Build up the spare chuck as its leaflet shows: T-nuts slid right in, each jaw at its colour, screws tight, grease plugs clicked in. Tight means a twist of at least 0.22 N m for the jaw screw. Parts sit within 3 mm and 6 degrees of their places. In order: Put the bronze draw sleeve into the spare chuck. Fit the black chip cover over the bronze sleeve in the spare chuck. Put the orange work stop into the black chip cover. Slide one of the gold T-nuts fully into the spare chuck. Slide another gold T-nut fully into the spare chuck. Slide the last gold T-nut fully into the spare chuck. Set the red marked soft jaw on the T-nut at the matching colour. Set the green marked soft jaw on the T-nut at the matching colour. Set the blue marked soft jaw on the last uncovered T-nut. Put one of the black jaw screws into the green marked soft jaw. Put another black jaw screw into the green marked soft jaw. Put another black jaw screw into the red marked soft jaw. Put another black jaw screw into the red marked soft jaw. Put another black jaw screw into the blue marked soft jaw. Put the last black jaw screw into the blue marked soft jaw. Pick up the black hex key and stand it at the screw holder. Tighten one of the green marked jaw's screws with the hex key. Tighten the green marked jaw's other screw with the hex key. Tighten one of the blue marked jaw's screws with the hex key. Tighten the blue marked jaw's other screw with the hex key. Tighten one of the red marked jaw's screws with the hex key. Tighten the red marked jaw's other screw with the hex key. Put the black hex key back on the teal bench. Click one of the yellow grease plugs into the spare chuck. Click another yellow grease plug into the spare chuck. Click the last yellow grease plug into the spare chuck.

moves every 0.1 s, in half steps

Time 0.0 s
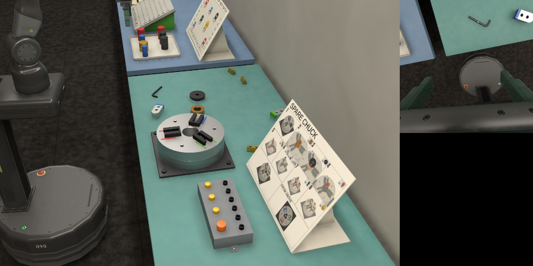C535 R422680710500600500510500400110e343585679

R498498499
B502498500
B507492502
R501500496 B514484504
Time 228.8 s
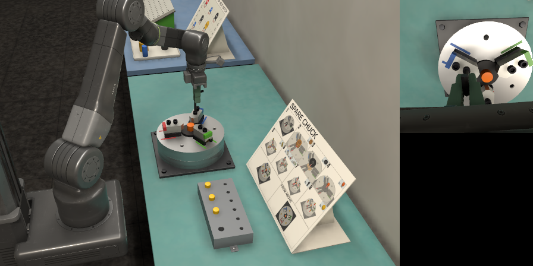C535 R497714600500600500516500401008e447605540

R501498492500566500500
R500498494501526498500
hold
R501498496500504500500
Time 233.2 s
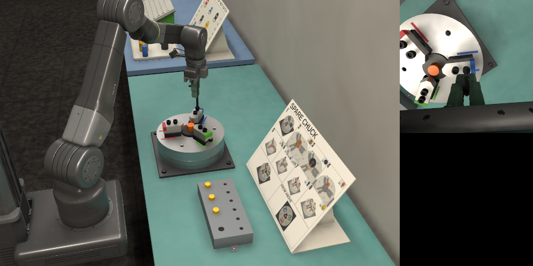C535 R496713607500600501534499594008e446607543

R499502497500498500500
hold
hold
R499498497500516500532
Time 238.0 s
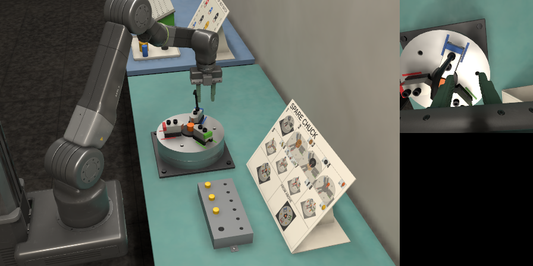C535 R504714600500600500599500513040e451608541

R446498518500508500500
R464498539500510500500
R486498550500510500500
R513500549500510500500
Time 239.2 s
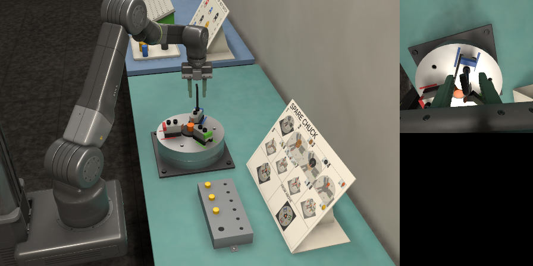C535 R497714608501600495600500503040e448610547

hold
hold
R499498497500500500460
hold
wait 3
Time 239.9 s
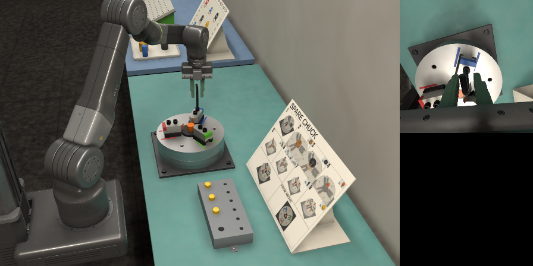C535 R497714608500600495600500503012e448611547

hold
hold
hold
R499498497502514501500
R502496494509554499500
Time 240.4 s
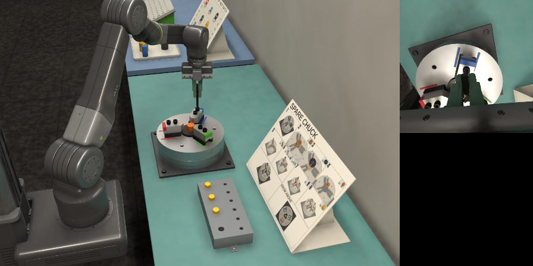C535 R497714608500600495600500499008e448610547

R503496491511586497500
R504496493509598499500
R504496495502600501500
R502496494500600500500
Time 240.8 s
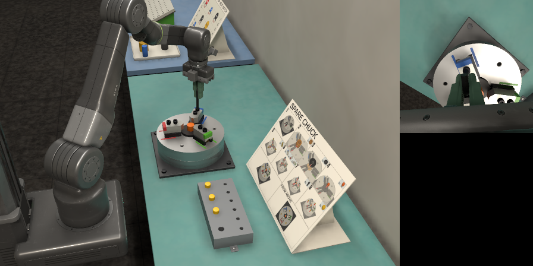C535 R499714607500600500576500435008e448609544

R502496494500600500500
R501496492500602500500
R501496492500602500500
R499496491500600500500
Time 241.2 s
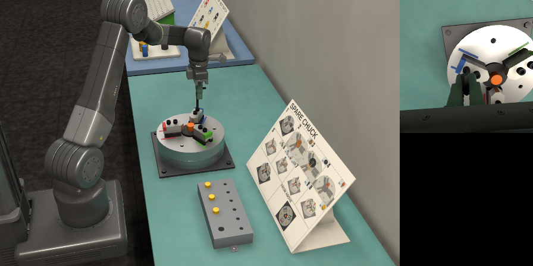C535 R499714606501600500511500401008e448608544

R498496493500600500500
R496496492500602500500
R496496492502588501500
R497496495502550501500
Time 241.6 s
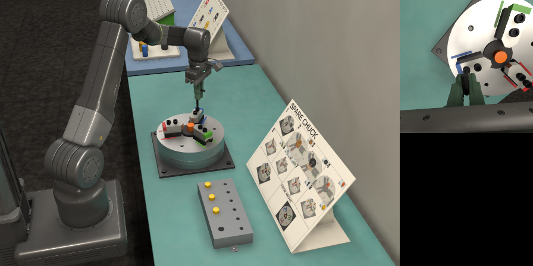C535 R499714605501600499444500417008e448608543

hold
hold
hold
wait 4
R501496498502492501500
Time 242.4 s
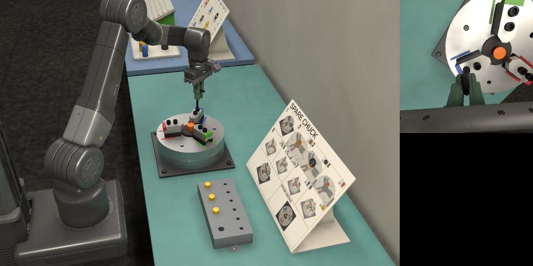C535 R499714605500600499440499420008e448608543

R501494498502480501500
R501494498501484498500
R499492497501494498500
R499486497
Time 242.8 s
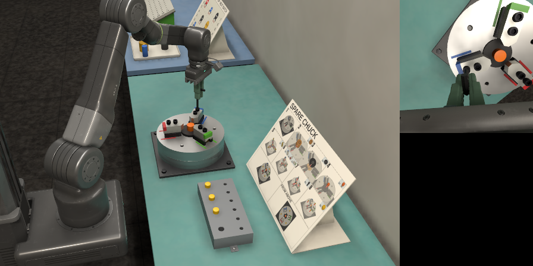C535 R499713605500600500448500415008e448608543

R499478497
R499472497
R499472497500498500500
R496482494500488500500
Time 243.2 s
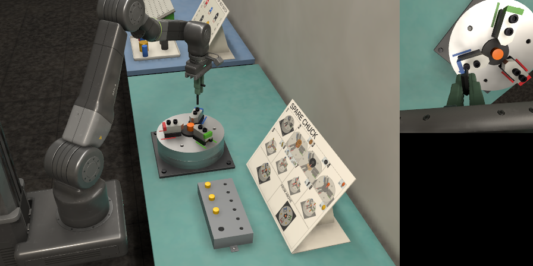C535 R499708605500600500449500414008e447606541

R492492493500472500500
R485496487500446500500
R479496480500424500500
R474494477500408500500
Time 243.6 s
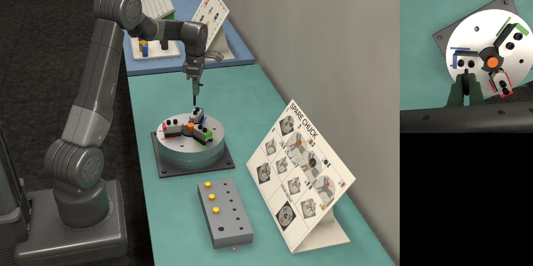C535 R496707602500600500492500400008e445604539

R472494476498398499500
R472494476500394500500
R473494474499394502500
R473494474499394502500
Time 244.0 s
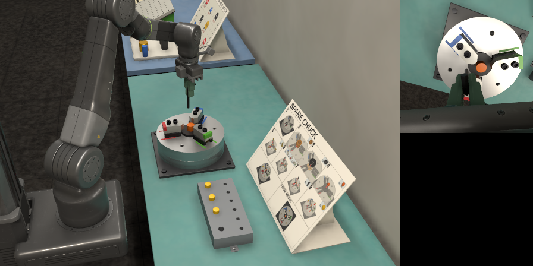C535 R490706597500600500565500424008e442600535

R473494474500392500500
R473496474500392500500
R473494474500394500500
R472494476500394500500
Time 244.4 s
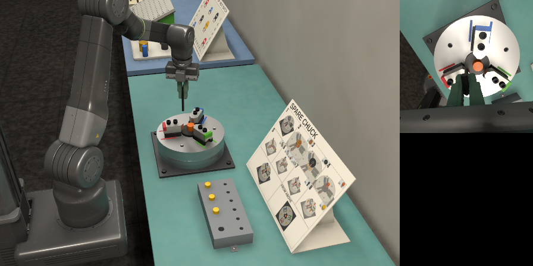C535 R484706592500600500600500494008e439596530

R472494476500394500500
R473496474500394500500
R475496475502394501500
R474496477502400501500
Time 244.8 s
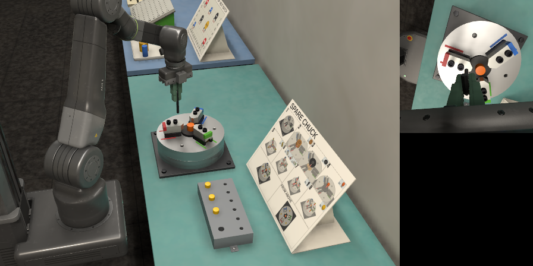C535 R478705587499600500574500567008e435593526

R477494480500412500500
R484496484500436500500
R491496489500460500500
R496498494500480500500
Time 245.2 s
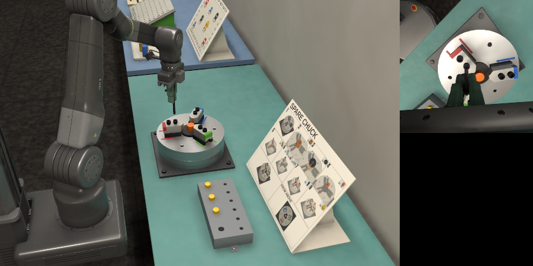C535 R475704585499600500540500592008e433592523

hold
hold
hold
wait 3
R501500498
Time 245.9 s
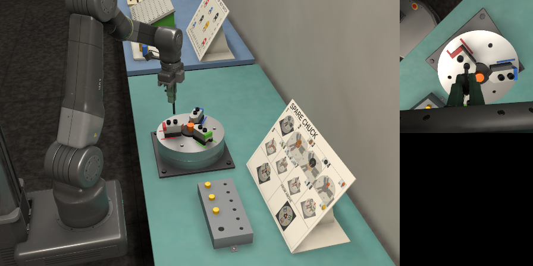C535 R475705585499600500539500592008e433592523

hold
hold
hold
R499502497501508498500
R501508498501520498500
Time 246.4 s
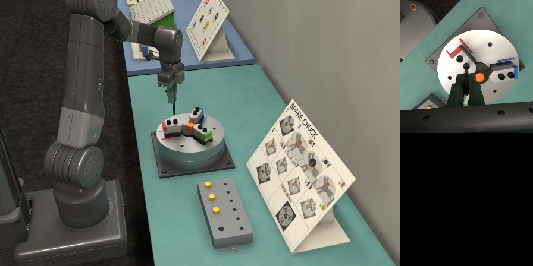C535 R475705585500600500543500590008e433592523

R503518499502536501500
R503524499502548501500
R503522497500546500500
R503516497500534500500
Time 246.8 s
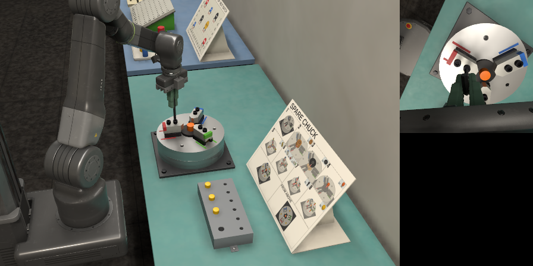C535 R476710585500600500569500573008e434593525

R503512499500520500500
R501508498
R499506497
R499506497
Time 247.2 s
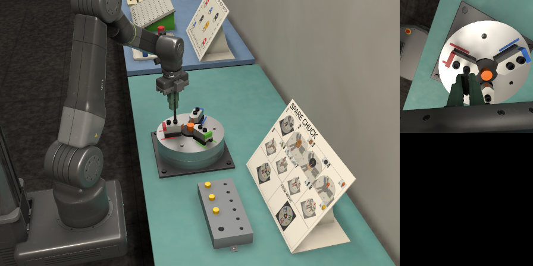C535 R476712585500600501573500568008e435594527

hold
R499500497
hold
hold
R499498497500514500532
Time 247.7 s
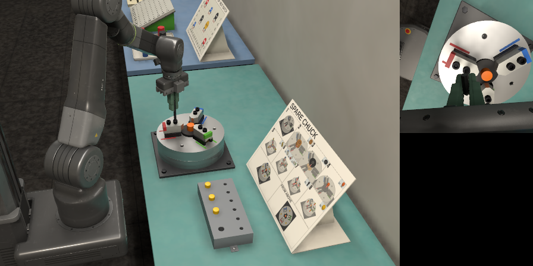C535 R476713585500600501574500568008e435594527

R500500500500530500500
R500500500500536500500
R501500498500536500500
R503498499500538500500
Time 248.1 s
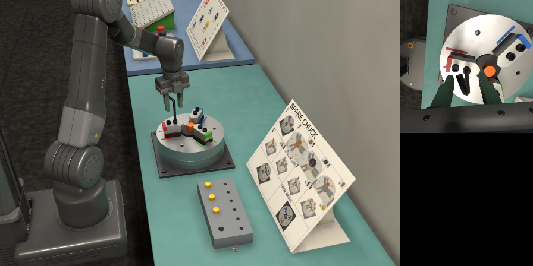C535 R476713585500600500589500546040e435594527

R503498503500536500500
R510500522500526500500
R518500540500514500500
R537500535500510500500
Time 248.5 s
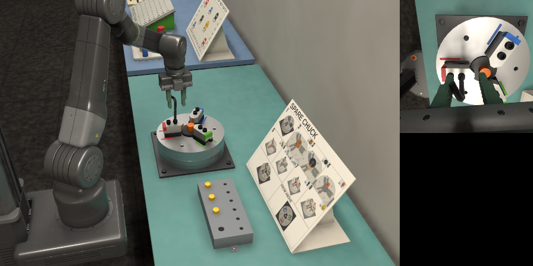C535 R480713591500600500595500530040e437596531

R554498516500510500500
R557498487500508500500
R549498466500508500500
R526498447502510501500
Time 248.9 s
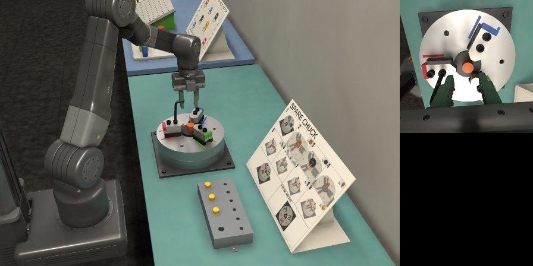C535 R491713588500600500597500523040e442599532

R501498439503510499500
R474498443501508498500
R456498460498508499500
R444500486498510499500
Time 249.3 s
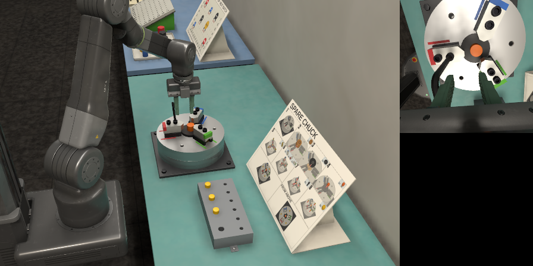C535 R485713578500600500599500516040e440594525

R444500511500510500500
R458498532500508500500
R478500548500508500500
R507500551499510502500
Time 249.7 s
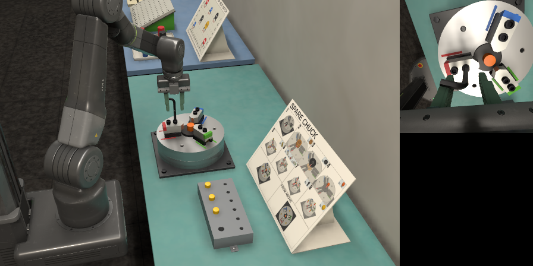C535 R478713586501600500600499509040e436594528

R532500544501510503500
R549498523502510501500
R557498500500510500500
R551498473500510500500
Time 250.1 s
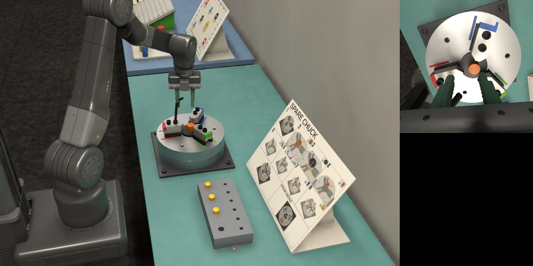C535 R488713590500600500600500501040e441598533

R537500451501508498500
R509498440501508498500
R484498440500510500500
R460498455500510500500
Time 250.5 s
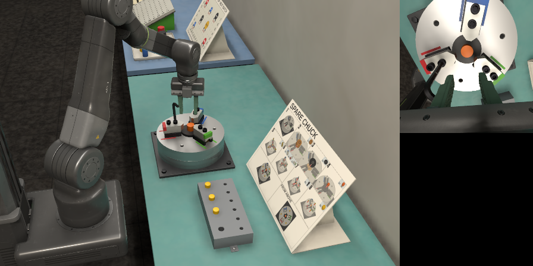C535 R489714578500600500600500494040e442595527

R446500474500510500500
R442500502500508500500
R449498525500508500500
R470500545500510500500
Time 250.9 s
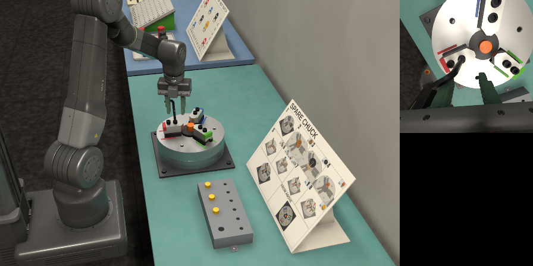C535 R478714580500600500599500488040e436593525

R495500553500510500500
R525500546500510500500
R544498531502508501500
R555498505502508501500
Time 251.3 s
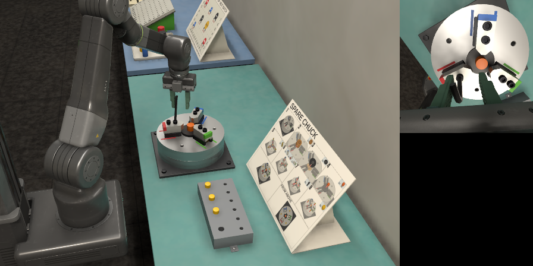C535 R484714589500600500598500481040e439597531

R554498482500510500500
R539500458500510500500
R519500443500510500500
R493498439500510500500
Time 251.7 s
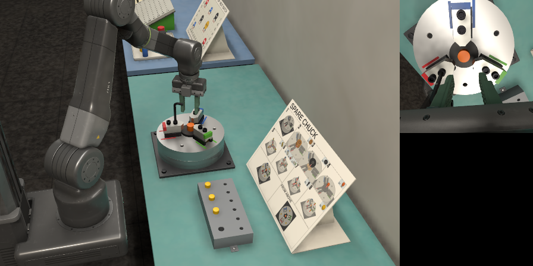C535 R491714580500600500596500473040e443597528

R469498448500508500500
R449500469500508500500
R439500493500510500500
R446498518500510500500
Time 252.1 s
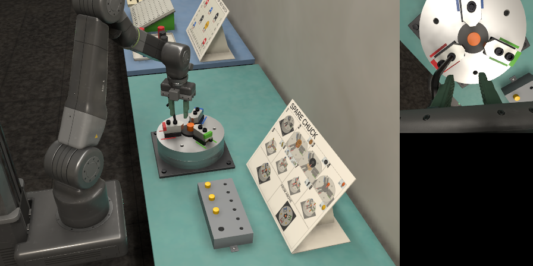C535 R480714576500600500594500466040e437593523

R462498538500510500500
R489498551500508500500
R512500552500508500500
R536500537500510500500
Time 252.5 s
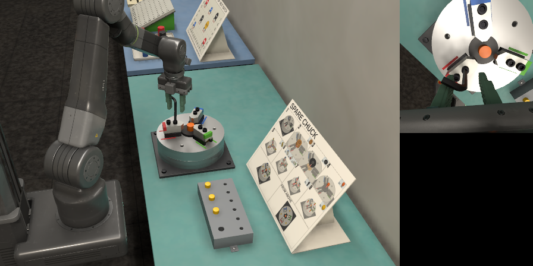C535 R479714586500600500592500460040e436595529

R546500519500510500500
R523498501499506502500
R488498492497502503500
R468498487493500502500
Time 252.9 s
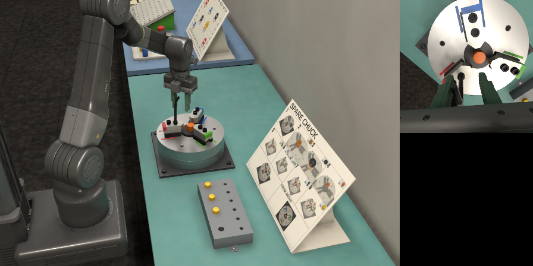C535 R482714587499600498590500457040e439597531

R468500489493500502500
R481500494
R493498496499500502500
hold
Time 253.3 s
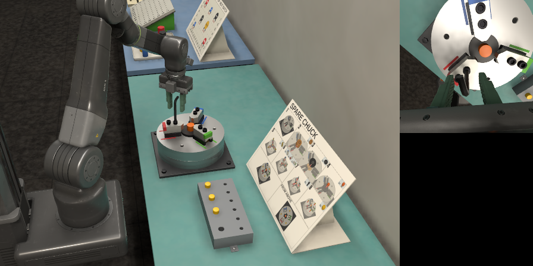C535 R479714586498600495590500457040e437597531

hold
hold
R499500497500500500460
hold
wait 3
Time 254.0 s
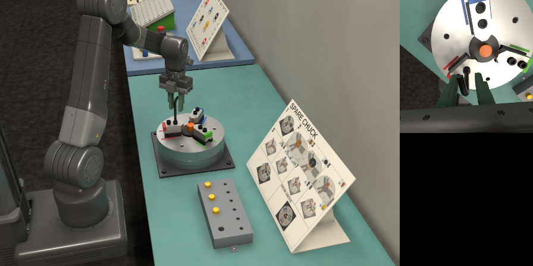C535 R479714586498600495590500457016e438597531

hold
hold
hold
R501498496501510498500
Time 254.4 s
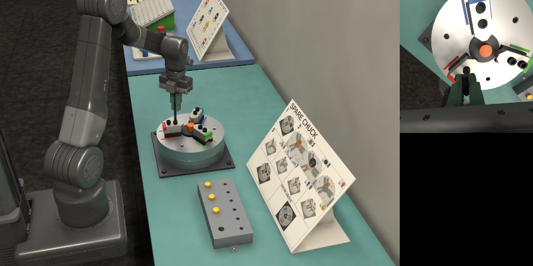C535 R478714586498600495590500456008e438597531

R500498494506550496500
R501496490509588492500
R501496490506606494500
R503496491503610499500
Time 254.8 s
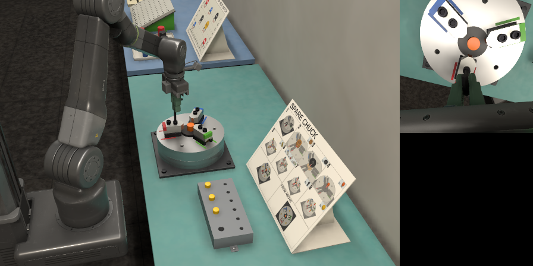C535 R479714585501600500545500410008e436595528

R503498492500612500500
R501498492500612500500
R499498491500610500500
R497498491500610500500
